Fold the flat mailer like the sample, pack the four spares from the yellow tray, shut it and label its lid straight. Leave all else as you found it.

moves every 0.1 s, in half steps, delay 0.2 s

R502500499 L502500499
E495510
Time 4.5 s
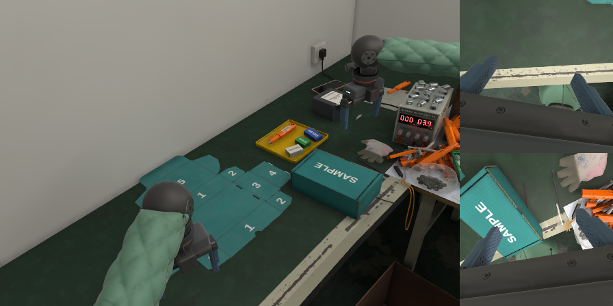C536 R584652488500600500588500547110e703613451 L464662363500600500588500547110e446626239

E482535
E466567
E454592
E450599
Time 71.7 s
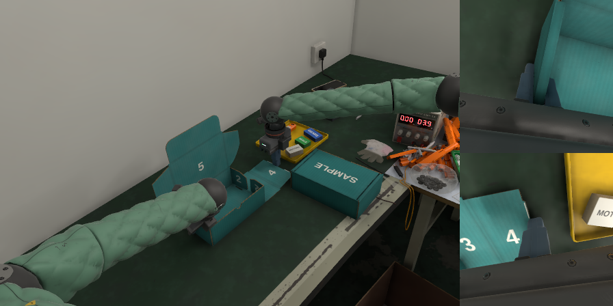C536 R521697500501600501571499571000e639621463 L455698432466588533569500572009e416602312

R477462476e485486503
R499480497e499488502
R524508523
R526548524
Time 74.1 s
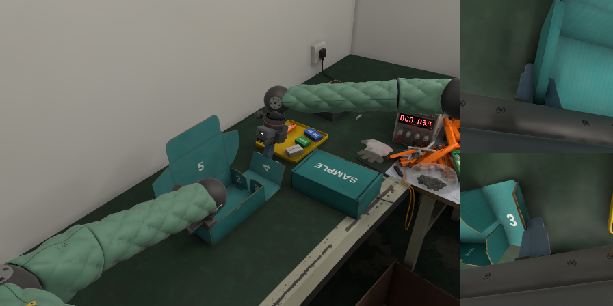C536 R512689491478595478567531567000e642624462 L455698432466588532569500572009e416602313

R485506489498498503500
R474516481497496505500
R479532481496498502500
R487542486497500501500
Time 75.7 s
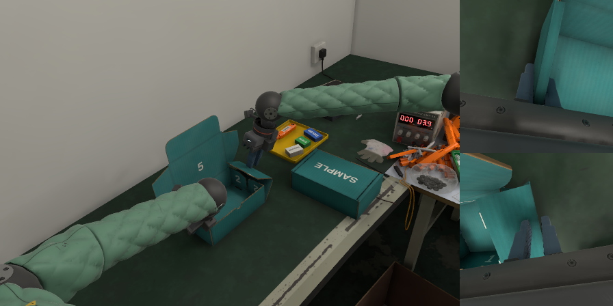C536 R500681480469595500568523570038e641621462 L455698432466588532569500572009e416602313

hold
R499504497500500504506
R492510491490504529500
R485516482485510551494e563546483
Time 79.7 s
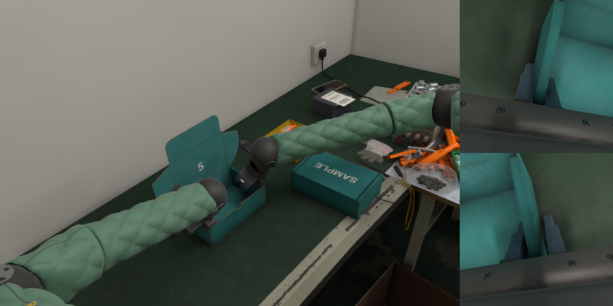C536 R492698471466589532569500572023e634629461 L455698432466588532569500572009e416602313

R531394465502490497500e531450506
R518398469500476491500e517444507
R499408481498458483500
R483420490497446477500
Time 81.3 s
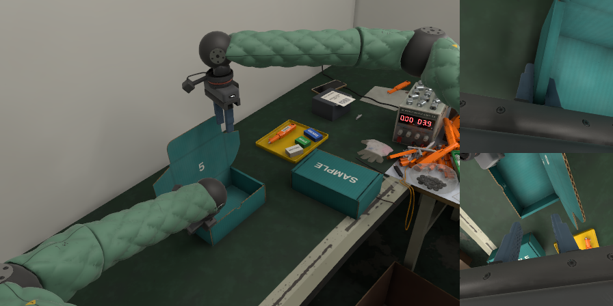C536 R480629464500600498440501580043e605589462 L455698432466588532569500572009e416601313

R450526531500484500500e436508487
R484552512
R504558500502500501497
R504552498
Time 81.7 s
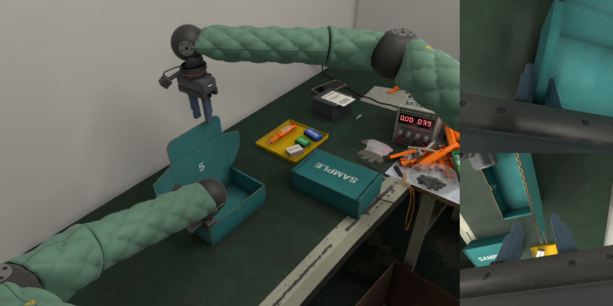C536 R469631471503600497429504570040e592589459 L455698432466588532569500572009e416601313

R501534498502500501497
hold
R501500498500500500497
hold
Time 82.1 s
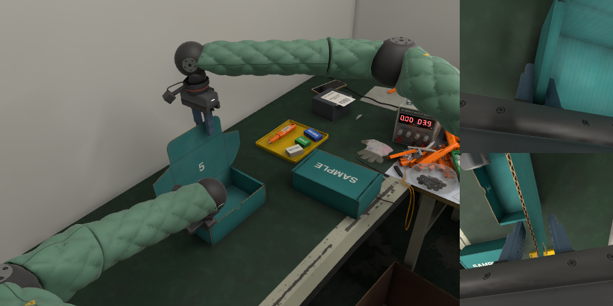C536 R469640471502600498428503570034e593594460 L455698432466588533569500572009e416601313

R501500498500502500497
hold
R501500498500500500497
hold
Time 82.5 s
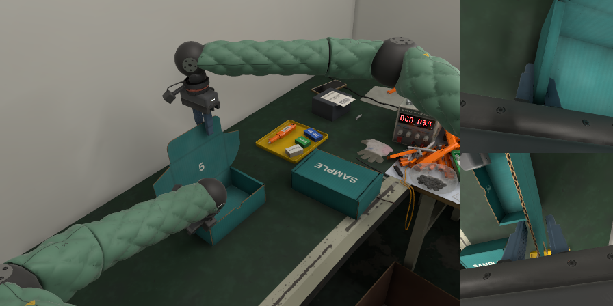C536 R469640470503600498429503570028e593594460 L455698432466588532569500572009e416601313

R501500498500500500497
hold
R501502498500500500497
hold
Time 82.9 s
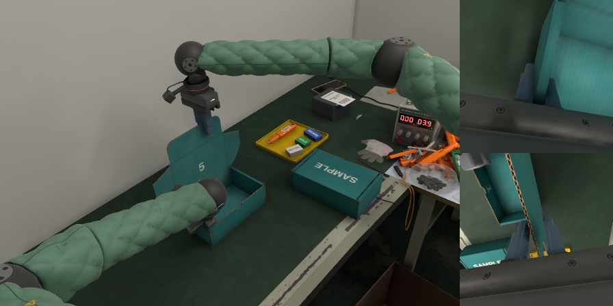C536 R469639470503600498429504570022e593594460 L455698432466588532569500572009e416601313

R500500500500500500497
hold
R499500497502500501497
hold
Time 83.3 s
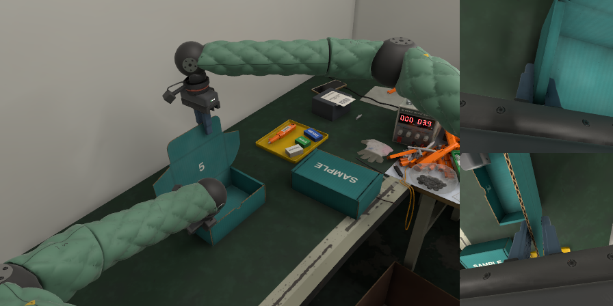C536 R469640471503600497429504570016e593594460 L455698432466588533569500572009e416601313

R501500498500500500497
hold
R501500498500500500497
hold
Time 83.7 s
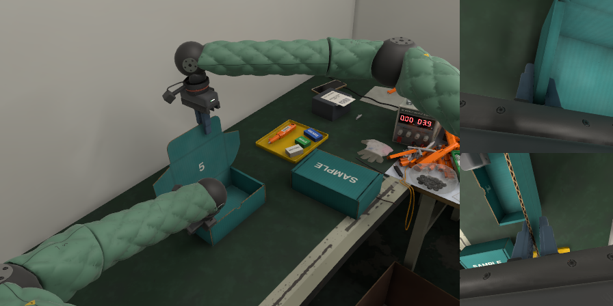C536 R469640471502600498429503570010e593594460 L455698432466588532569500572009e416601313

R501500498500500500497
hold
hold
hold
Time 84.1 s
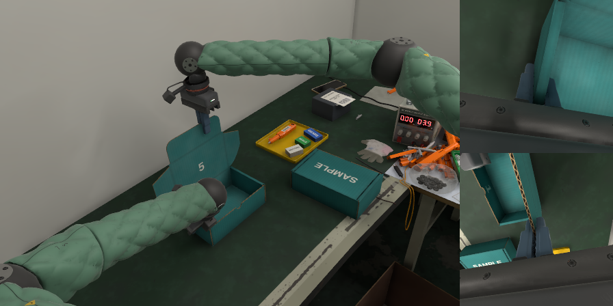C536 R469640471503600498429503570002e593594460 L455698432466588533569500572009e416601313

hold
R501502498513500514507
R500504500526500526500e549502511
R500504500532500532500
R498506503532500532500
R490510510532500532500
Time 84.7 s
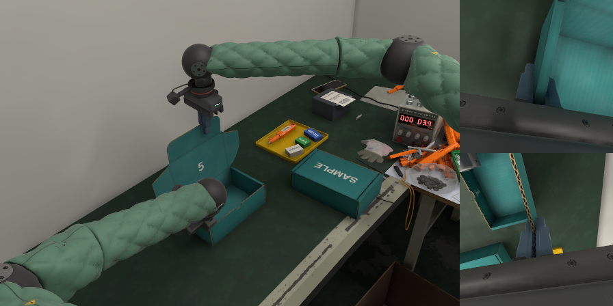C536 R469640471487598513430481569002e602594462 L455698432466588532569500572009e416601313

R483514518532500532500
R478520522532502532500e528522504
R475528527532502532500e523528504
R471536532532500532500
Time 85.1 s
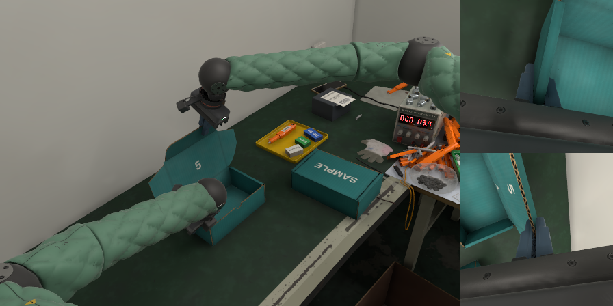C536 R466642474464587535438450561002e611598464 L455698432466588532569500572009e416601313

R469546535529500530500
R461564540526500526500
R461572540520500521527
R486536517504500505500e488520498
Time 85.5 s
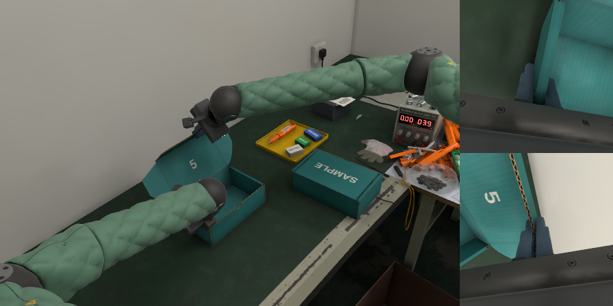C536 R458649481446565553453424545002e613607464 L455698432466589532569500572009e416601313

R515484490487502486531e495468502
R533438470472502473500
R537430463466500467500
R525448473477500476500
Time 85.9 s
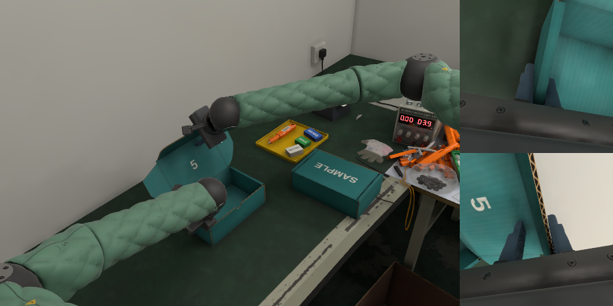C536 R458650482448568552452426547033e612607464 L455698432466588532569500572009e416601313

R510482487490500490500
hold
R502500501
hold
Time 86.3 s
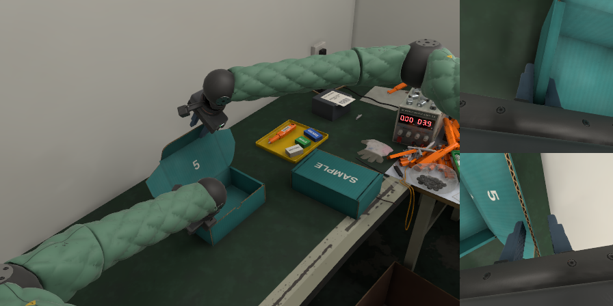C536 R462642477458581541443441557033e611598464 L455698432466588532569500572009e416601313

hold
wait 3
R529456485493498492500 L496504500504500505515
R560420479485498482509 L497490498e499494502
R583426512481498480500e515470502 L508460486e497476494
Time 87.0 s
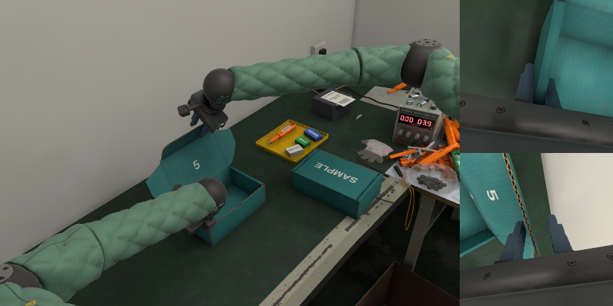C536 R464639477460583539441444558033e612597464 L455698432466589532569500572009e416601313

R591462554482498483500e554478503 L525428473e492460482
R593490580483500486500e556484502 L535418467e491456479
R591496591486500485500e547496502 L530414467502500501476e492452477
R587506590486500485500e537506500 L493430464500508500500e482456455
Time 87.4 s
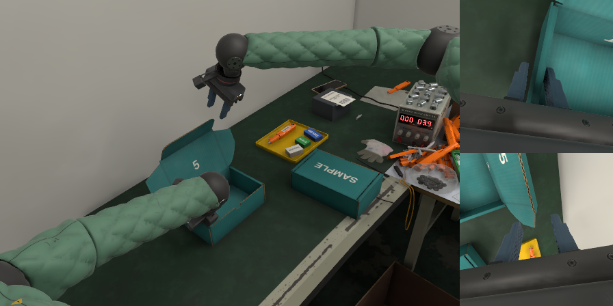C536 R483629486471592528434460563042e624590464 L459685427465587534569500572024e415593309

R585512590487500486500e532508500 L452448463497520498500e472470431
R580528587489500487500e525514500 L437464469494538494500e468482418
R573548585489502487500e516520500 L438478476493554492500e471488417
R570566583490502490500e508526502 L439486482492560491500
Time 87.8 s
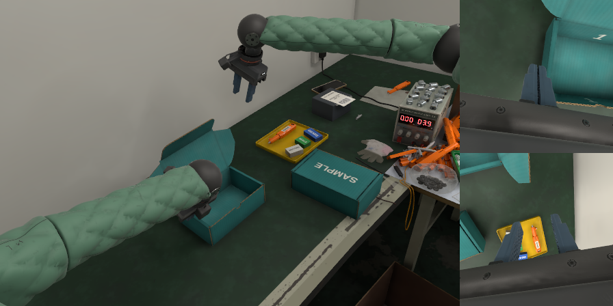C536 R501632506481596518430474567042e633592464 L452673420472588537580500560000e409585295

R565572580493500492500e505528498 L444488482491560492500
R565578580493500492500 L445488480492560493500
R562576577493500492500 L446490478493562492500
R561570576493500492500 L442482481493562492500
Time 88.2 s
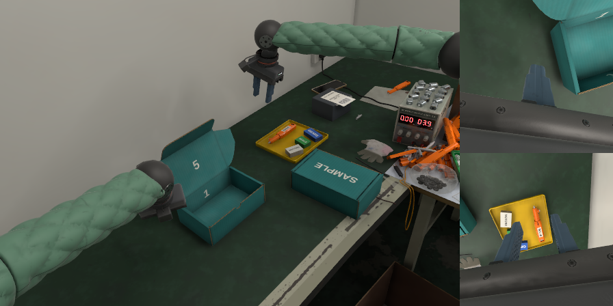C536 R514645523487598512429483568042e636595464 L441670417492592539597498525000e406583283

R566578579493502492500e477528501 L441486478493562492532e492526477
R561576578493502492500e469526501 L446490486495560488500e494534490
R561574578494500490500e458530501 L447490493501558482500e496544502
R561576576494500490500e446536502 L450492511511550472500
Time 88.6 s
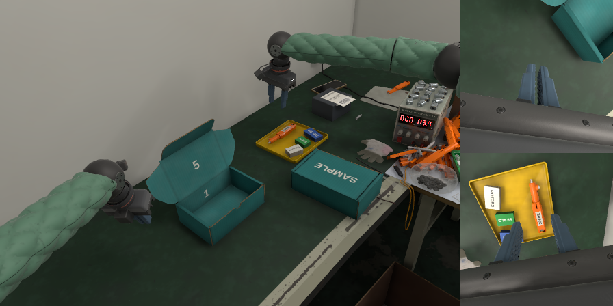C536 R528662541493600505429492570042e635602464 L428667413516593533597491479016e403588273

R556568568495500493500e444532501 L459490527520540461500
R535542540496500495500 L466492536523534456500
R514514515 L469494538523528456500
L484496523516516472500
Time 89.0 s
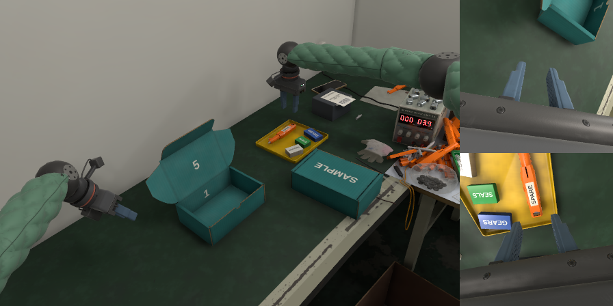C536 R541678557500600499428501570042e626609464 L417664418553579531577471443032e403605276

R502496497
L503498499
L501498498500500500500
hold
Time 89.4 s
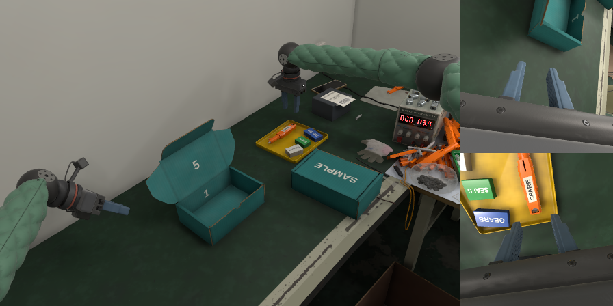C536 R541678557500600499428500570042e625609464 L415664421564570531568466435032e405612280

hold
R482528476502502501497
R464558454
R462570453500502500500
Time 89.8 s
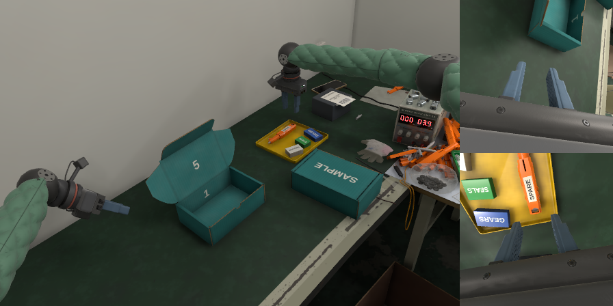C536 R539680556500600500429500570042e626610464 L415664421565570531568466435032e405612281

R468566463
R482562478500502500500
R496554491500502500497e474524497
R502532497
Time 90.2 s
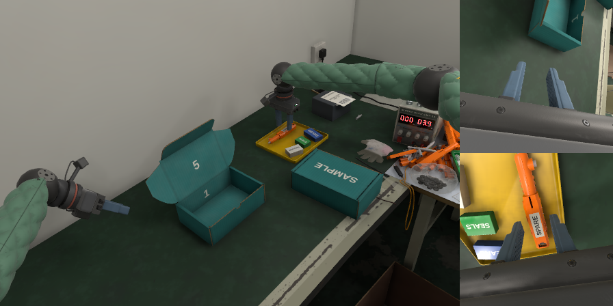C536 R533693548500600500430500571039e625616464 L415664421565570531568466435032e405612281

R501508498500500500497
hold
R499498497500500500497
hold
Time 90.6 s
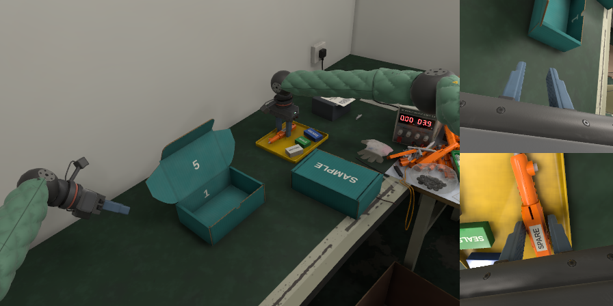C536 R533699548500600500430500572033e623619463 L415664421565570531568466435032e405612281

R501500498502500501497
hold
R501498498500500500497
hold
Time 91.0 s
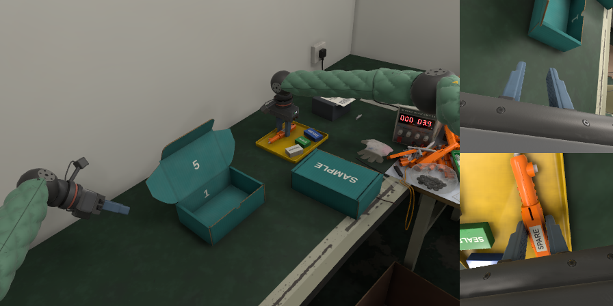C536 R533699548500600500430500572027e623619463 L415664421565570531568466435032e405612281

R501500498500500500497
hold
R502490497
R499442493
R494396483
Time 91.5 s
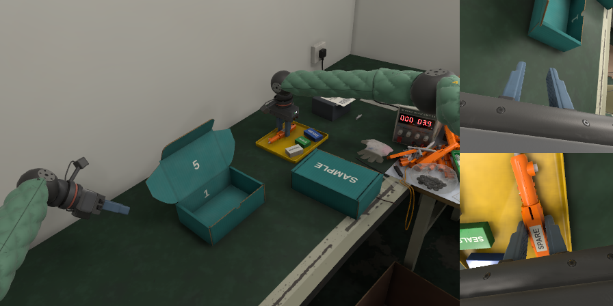C536 R533699548500600500430500572025e623619463 L415664421565570531568466435032e405612281

R484396447e528454504
R473426409500498500500e532464504
R467460387e532484500
R462480377e523492499
